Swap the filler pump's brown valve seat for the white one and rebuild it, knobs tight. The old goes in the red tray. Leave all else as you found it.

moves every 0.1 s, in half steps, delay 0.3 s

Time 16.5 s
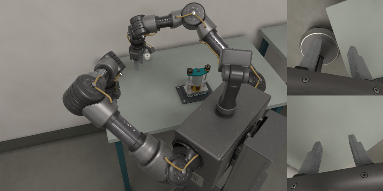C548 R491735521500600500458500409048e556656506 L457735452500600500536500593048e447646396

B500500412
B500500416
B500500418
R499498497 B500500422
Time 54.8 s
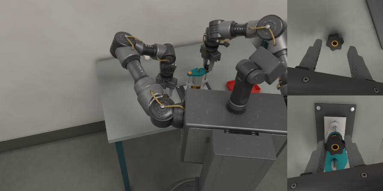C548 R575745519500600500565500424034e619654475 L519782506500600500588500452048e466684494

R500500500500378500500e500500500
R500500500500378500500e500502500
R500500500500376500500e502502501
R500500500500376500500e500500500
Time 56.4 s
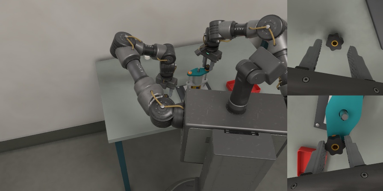C548 R575745519500600500420500560034e618653473 L519782506500600500588500452048e466684494

hold
R500500500500502500512
hold
hold
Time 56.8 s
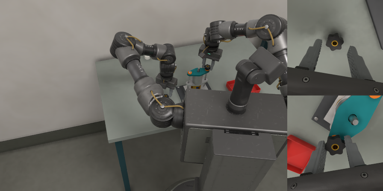C548 R575745519500600500412500548034e618652472 L519782506500600500588500452048e466685494

hold
R502498501500506500500
R500498500500546500500
R500500500500590500500
R500502500500616500500
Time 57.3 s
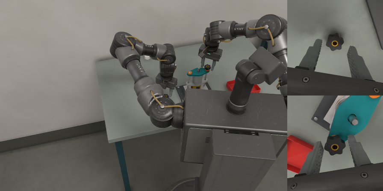C548 R575745519500600500412500548046e618652472 L519782506500600500588500452048e466685494

R502500501500620500500
R500500500500622500500
R501500498500622500500
R500500500500622500500
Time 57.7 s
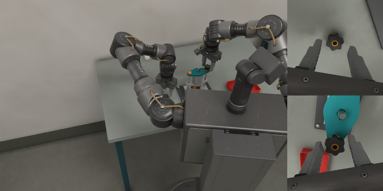C548 R575745519500600500456500590046e620656476 L519782506500600500588500452048e466685494

R500500500500622500500
R500500500500622500500e503518511
R500500500500620500500e500506504
R501500498500622500500e499502502
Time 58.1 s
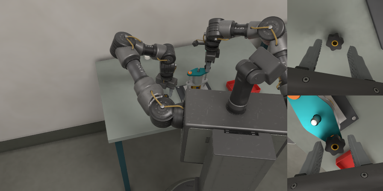C548 R575745519500600500528500596046e622660478 L519782506500600500588500452048e466685494

R499500497500622500500e498500499
R500500500500622500500e496498498
R500498500500620500500e496496498
R500498500500622500500e499500502
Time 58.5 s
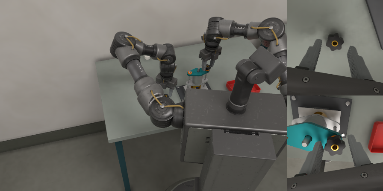C548 R575745519500600500595500532046e623662480 L519782506500600500588500452048e466685494

R501500498500624500500e499502502
R500500500500620500500e500500500
R500500500500622500500e498500499
R500500500500622500500e500502500
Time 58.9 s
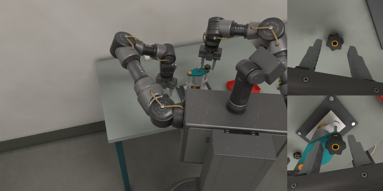C548 R575745519500600500592500460046e623662480 L519782506500600500588500452048e466684494

R501500498500622500500e500500500
R500500500500622500500e500500500
R500498500500620500500e502502501
R500500500500622500500e500502500
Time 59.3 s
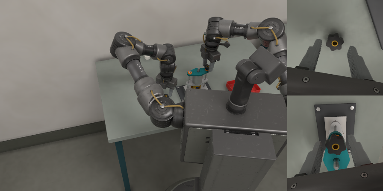C548 R575745519500600500531500405046e622662480 L519782506500600500588500452048e466685494

R500500500500622500500e501498498
R501500498500622500500e502502501
R501500498500614500500e502502501
R500500500500574500500
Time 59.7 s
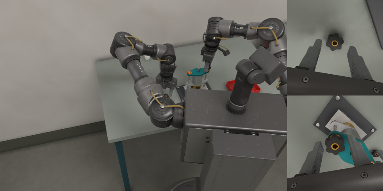C548 R575745519500600500441500419046e622662480 L519782506500600500588500452048e466684494

R500500500500530500477
R500500500
hold
hold
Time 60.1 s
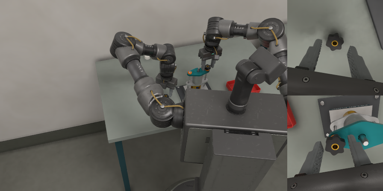C548 R575745519500600500405500469046e622663480 L519782506500600500588500452048e466684494

R500498500500492500500
R500498500500454500500e498484492
R500498500500410500500
R500498500500384500500
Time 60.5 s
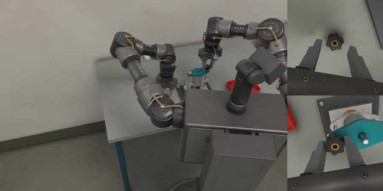C548 R575745519500600500404500471034e622663480 L519782506500600500588500452048e466684494

R500498500500376500500e493470480
R500498500500378500500
R500498500500378500500
R500498500500378500500
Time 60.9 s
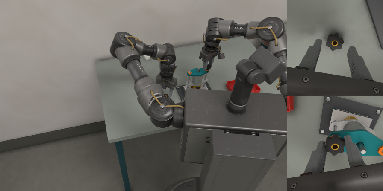C548 R575745519500600500438500422034e621658477 L519782506500600500588500452048e466684494

R502498501500376500500e495490493
R502498501500378500500e500498500
R502498501500380500500e502500501
R502498501500378500500e497500501
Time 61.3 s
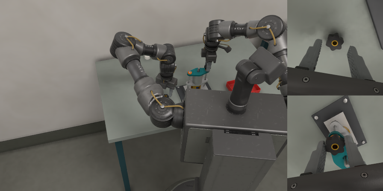C548 R575745519500600500518500402034e619654474 L519782506500600500588500452048e466685494

R502498501500378500500e498500499
R502498501500380500500e498498499
R501498503500378500500e497500501
R499498502500378500500e497502501
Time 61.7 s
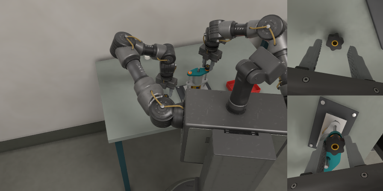C548 R575745519500600500585500448034e619654474 L519782506500600500588500452048e466685494

R499498502500378500500e496500498
R499498502500378500500e496498498
R499498502500378500500e498500499
R499498502500378500500e502502501
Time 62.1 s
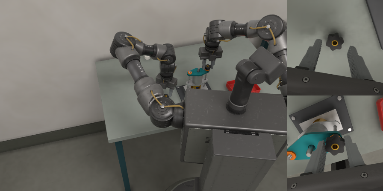C548 R575745519500600500598500520034e619654475 L519782506500600500588500452048e466684494

R499498502500378500500e498498499 L500500500
R499498502502378501500e498496499
R499498502502378501500e498498499
R499498502500378500500e501500498
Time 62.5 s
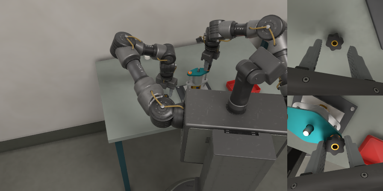C548 R575745519500600500551500586034e619654474 L519782506500600500588500452048e466685494

R500498500502378501500e501502503
R500498500502378501500
R500498500500386500500
R500498500500426500500
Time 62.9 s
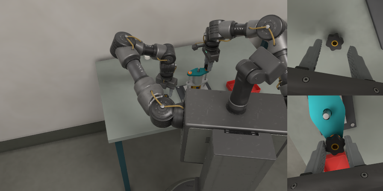C548 R575745519500600500459500591034e619654474 L519782506500600500588500452048e466684494

hold
R500498500500494500500
hold
hold
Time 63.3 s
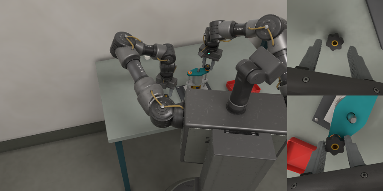C548 R575745519500600500414500550034e617652473 L519782506500600500588500452048e466684494

R500498500500500500512
hold
hold
hold
hold
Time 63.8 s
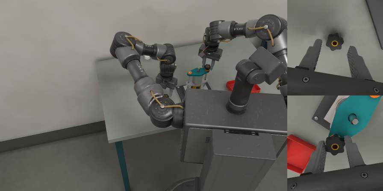C548 R575745519500600500412500548034e617652472 L519782506500600500588500452048e466684494

hold
R500500500500526500500
R500500500500570500500
R500500500500606500500
R500500500502620501500
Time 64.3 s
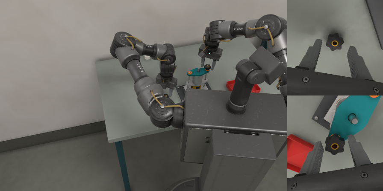C548 R575744519500600500412500548046e617652472 L519782506500600500588500452048e466684494

R500500500502622501500
R501500498500620500500
R501500498500622500500
R500500500500620500500
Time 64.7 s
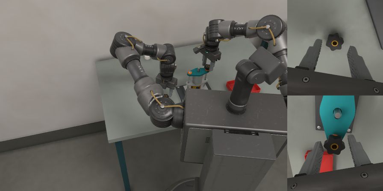C548 R575745519500600500457500590046e620655475 L519782506500600500588500452048e466684494

R500500500500622500500
R500500500500620500500e502510505
R500500500500622500500e497500501
R501500498500622500500e496496498
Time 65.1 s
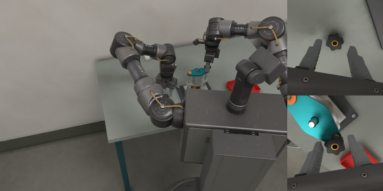C548 R575745519500600500548500588046e623662480 L519782506500600500588500452048e466684494

R499500497500622500500e498500499
R500500500500622500500e500502500
R500500500500622500500e497500501
R500500500500622500500e500500500
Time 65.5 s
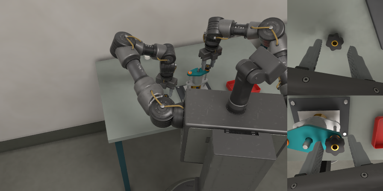C548 R575745519500600500598500522046e623662479 L519782506500600500588500452048e466685494

R500500500500620500500e500502500
R500500500500620500500e502502501
R500500500500620500500e498498499
R500498500500622500500e498498499
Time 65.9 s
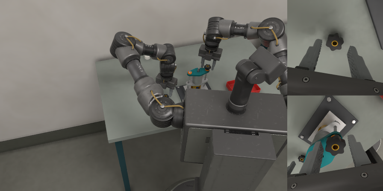C548 R575745519500600500587500451046e622662480 L519782506500600500588500452048e466684494

R501500498500622500500e500500500
R501498498500624500500e502500501
R500500500500622500500e501498498
R500500500500624500500e498500499
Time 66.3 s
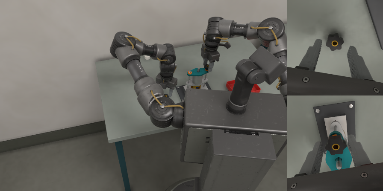C548 R575745519500600500511500401046e622662480 L519782506500600500588500452048e466684494

R500500500500620500500e500502500
R500498500500622500500e503508504
R500500500500596500500e504502500
R501500498500550500500
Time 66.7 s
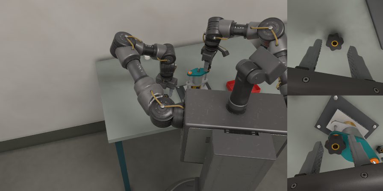C548 R575745519500600500441500419046e622662479 L519782506500600500588500452048e466684494

R501500498500516500477
hold
hold
hold
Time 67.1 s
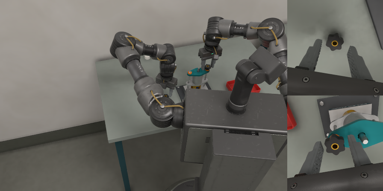C548 R575745519500600500404500472046e622662480 L519782506500600500588500452048e466684494

R500500500500474500500
R500500500500428500500
R500500500500394500500e494474485
R500498500500380500500
